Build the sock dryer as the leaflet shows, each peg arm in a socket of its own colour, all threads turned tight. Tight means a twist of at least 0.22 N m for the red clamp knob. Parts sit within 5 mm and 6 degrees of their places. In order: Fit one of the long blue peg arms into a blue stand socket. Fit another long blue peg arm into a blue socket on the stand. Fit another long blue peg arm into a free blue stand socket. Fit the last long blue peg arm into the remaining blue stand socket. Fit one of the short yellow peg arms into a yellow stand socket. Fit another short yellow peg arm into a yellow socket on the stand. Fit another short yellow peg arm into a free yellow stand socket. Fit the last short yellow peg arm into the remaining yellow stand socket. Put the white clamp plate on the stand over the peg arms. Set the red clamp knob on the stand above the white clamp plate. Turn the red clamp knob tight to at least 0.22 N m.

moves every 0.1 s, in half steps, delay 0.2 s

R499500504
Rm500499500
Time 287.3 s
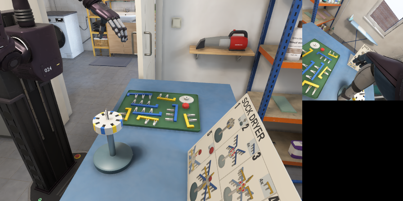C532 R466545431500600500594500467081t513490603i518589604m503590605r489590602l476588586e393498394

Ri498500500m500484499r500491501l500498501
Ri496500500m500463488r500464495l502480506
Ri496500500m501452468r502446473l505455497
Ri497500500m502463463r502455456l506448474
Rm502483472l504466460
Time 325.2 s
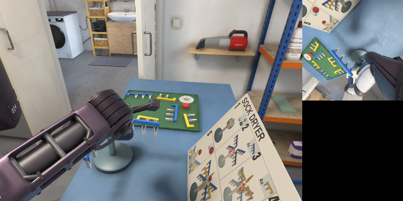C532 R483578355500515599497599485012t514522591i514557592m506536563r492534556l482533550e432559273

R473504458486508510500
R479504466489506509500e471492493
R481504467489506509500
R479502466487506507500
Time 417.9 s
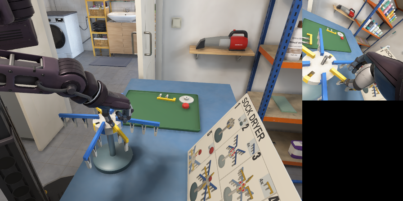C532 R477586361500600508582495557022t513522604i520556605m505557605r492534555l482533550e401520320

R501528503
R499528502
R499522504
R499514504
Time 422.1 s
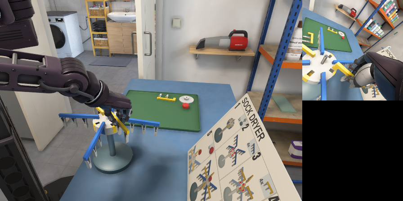C532 R477585361500600506580497559004t512530604i520546605m505547605r492535547l482535543e402519320

R508444549497426495500e552510500
R510462560497408495500e581516502
R513480565497400495500
R512498567497396495500
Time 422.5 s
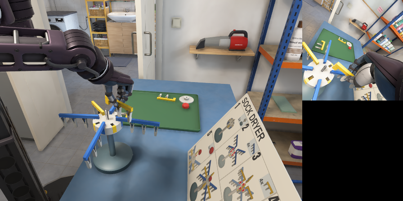C532 R477572367500600504556496583004t512530604i520546605m505547605r492535547l482535543e407518320

R509510564495400494500
R508522561496404492500
R508530555497414495500
R506528542497436497500
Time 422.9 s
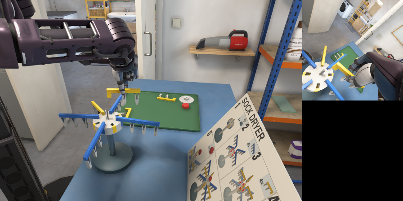C532 R480571379501600503489497599004t512530604i520546605m505547605r492535547l482535543e428519323

R502520526499460497500
R498510512499480497500
hold
R497500501
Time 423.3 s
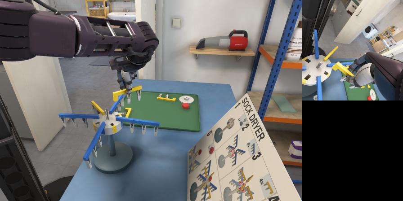C532 R481576388503600502446500584004t512530604i520546605m505547605r492535547l482535543e445516329

hold
hold
R499506502503502499500
R499514502503502497500t503511496i498493497r499501500
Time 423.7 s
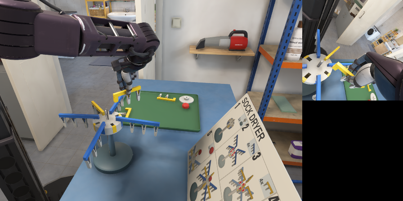C532 R481577388503600502443500582004t512530604i520546605m505547605r492535547l482535543e446516330

R497526501504502495500
R496536501504500493500
R496540501504500495500
R498536499503500497500
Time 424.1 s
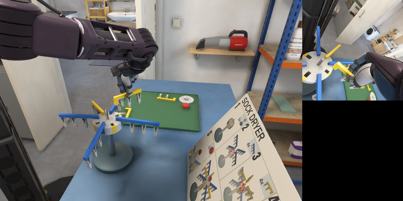C532 R481580388506600504444500583004t513530604i520546605m505547605r491536547l482535543e445516330

R499526502
R499516502
hold
hold
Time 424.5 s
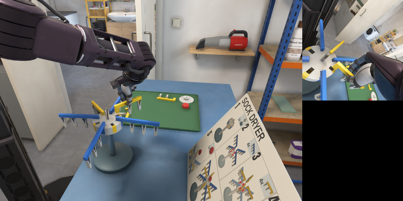C532 R481587388508599506444499583004t513530604i520547605m505547605r491536547l482535543e446516330

hold
R497502501501498498500
R496504501503496499500
R496506501
R497506501t501511496
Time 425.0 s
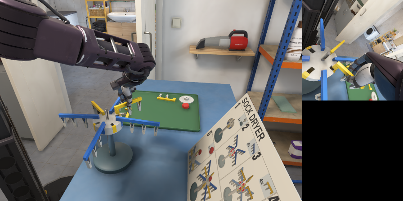C532 R481588388508599507443499582004t513530604i520547605m505547605r491536547l482535543e446516330

R499510502
R499512502
R497512501
R497508501
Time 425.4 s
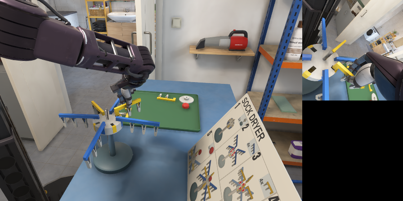C532 R480589388508599508442498581004t513530604i520546605m505547605r491536547l482535543e447517330

R499504502
hold
hold
R499502504
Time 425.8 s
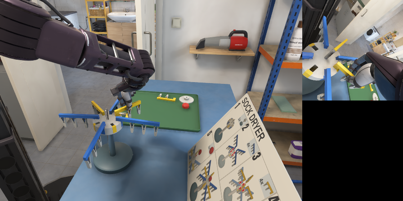C532 R480591388508599508442498582004t513530604i520546605m505547605r491536547l482535543e447517331

R499506504
R499508502499500502500
R499510502
R499510502497500501500
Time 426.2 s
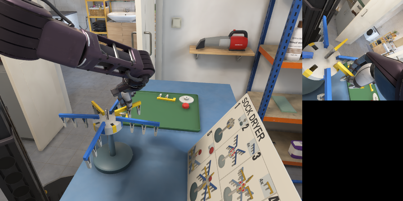C532 R480592388508599508442498582004t513530604i520546605m505547605r491536547l482535543e448517331

R499506502497500501500
R499502502
Rt501509497i499495498m500497498
Rt500503499i500498499m500499499
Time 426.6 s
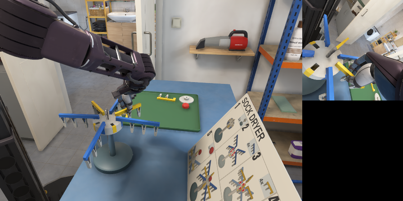C532 R480594388507600507442498582004t513530604i520546605m505547605r491536547l482535543e449516332

Rt500499500i500501500m500501500
Rt500497500i500503500m500503500
Rt500495500i500505500m500505500
Rt500492500i500509500m500509500r500500503l500499503
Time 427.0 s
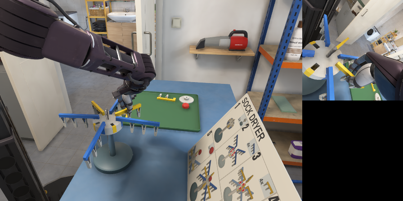C532 R480594388507600507442498582006t512529604i520547605m505548605r491536547l482535543e450516332

Rt500495500m500507500r500499503l500499502
Ri500505500r500498506l501498505
Rr500499503l500500503
Rr500500503
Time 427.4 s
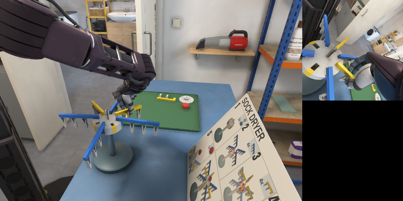C532 R480594388507600507442498582020t512523604i520555605m505555605r491535549l481534545e450516332

Rr500500502l500500501
Rl500500501
Rr500500502
Rl500500501
R499496502r500500501
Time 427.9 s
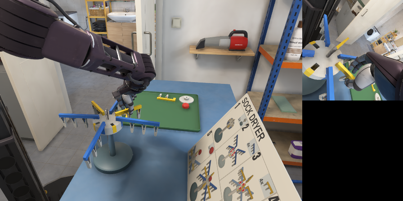C532 R480594388507600507442498582022t512522604i520557605m505557605r491534554l481534548e450516332

R499488502
R499470502
R499450502
R497444501
R497452503
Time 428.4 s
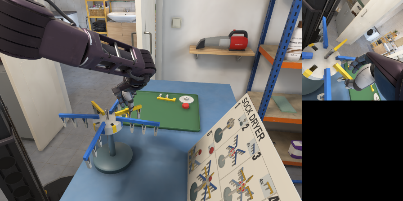C532 R481590388507600507442499582022t512522604i520557605m505557605r491534555l481534549e448516331

R499468504
hold
hold
R499500502
